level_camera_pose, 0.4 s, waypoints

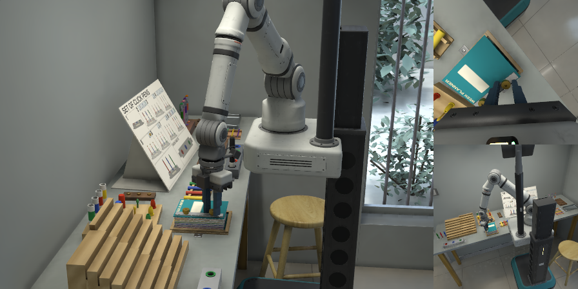R -16 684 1468, 0 100 0, 73 0 -68, 26. Base. Camera 1531, 0 32 95, 100 0 0
R496671617500600500573500432026 B500500500

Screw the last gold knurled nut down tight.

R496671617500600500573500431000
